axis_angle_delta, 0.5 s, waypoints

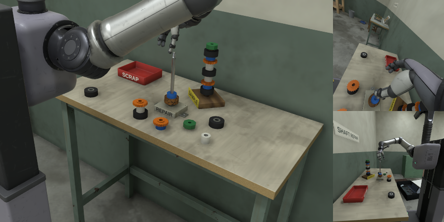R 426 -117 1037, -30 17 -94, 49 87 0, 57, tips 12 4 105, 20 74 105, 6 74 106, -8 34 55. Base. Camera -429 -761 1396, 70 52 -48, 61 -79 4

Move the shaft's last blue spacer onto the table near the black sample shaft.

position: 3.7 -1.9 -12.5; rotation: -0.56 -0.82 -0.12 0.1; gripper: 5.7; thumb: 0.0 0.0 0.0; index: 0.0 0.0 0.0; middle: 0.0 0.0 0.0; ring: 0.0 0.0 0.0
base: 0.0 0.0 0.0
